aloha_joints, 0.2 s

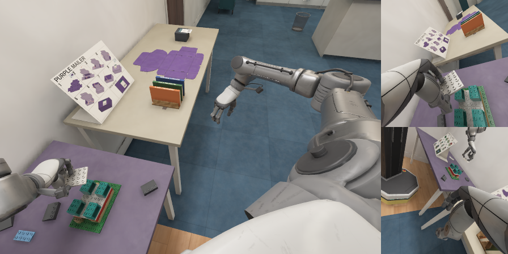R joints 31 71 -38 79 115 -76 -88, 541 -499 163, 0 0 -100, 0 100 0, 57, tips 13 14 134, 25 87 136, 7 88 135, -11 43 71. L joints 65 61 -80 120 -146 56 -107, 552 151 212, 9 -2 -100, -94 31 -9, 20, tips 16 -26 122, 17 -77 124, 7 -48 68, -11 -47 60. Torso joints 822. Base. Camera 122 -44 778, 55 -35 -75, -54 -84 0
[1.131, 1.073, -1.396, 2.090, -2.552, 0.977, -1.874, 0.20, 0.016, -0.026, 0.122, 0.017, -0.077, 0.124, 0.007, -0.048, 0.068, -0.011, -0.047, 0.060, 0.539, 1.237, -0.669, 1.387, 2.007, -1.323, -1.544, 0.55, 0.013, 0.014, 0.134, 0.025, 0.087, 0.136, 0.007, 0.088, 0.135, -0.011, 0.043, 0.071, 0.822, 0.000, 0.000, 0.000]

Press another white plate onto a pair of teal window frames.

[1.123, 1.034, -1.456, 1.993, -2.552, 0.783, -2.010, 0.05, 0.017, -0.038, 0.119, 0.019, -0.065, 0.119, 0.007, -0.048, 0.068, -0.011, -0.046, 0.060, 0.538, 1.239, -0.669, 1.390, 2.008, -1.322, -1.543, 0.55, 0.013, 0.014, 0.134, 0.025, 0.087, 0.136, 0.006, 0.088, 0.135, -0.011, 0.043, 0.071, 0.822, 0.000, 0.000, 0.000]
